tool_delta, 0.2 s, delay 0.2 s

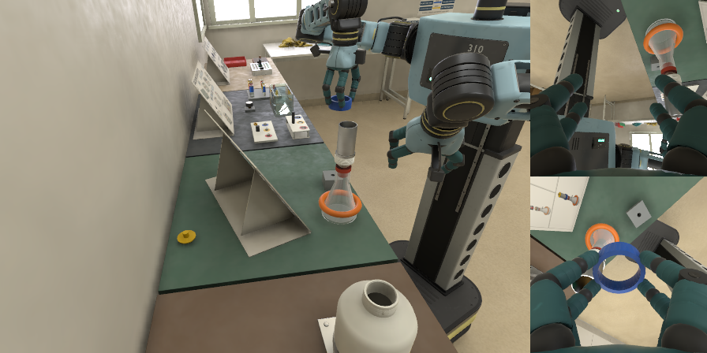R 184 276 790, 1 100 1, 60 -1 80, 41, tips 20 -27 130, 19 30 131, -19 29 131, -19 -28 131. L 285 311 521, 17 80 58, -96 0 29, 76, tips 19 46 131, 19 -46 131, -19 -46 131, -19 46 131. Base. Camera 613, -3 54 84, 100 6 0

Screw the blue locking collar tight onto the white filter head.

R451444493501500468485t499527489i500457478m500457479r500542479 L497509530485482483501t500500500i500500499m500500499r500500500 B500500500
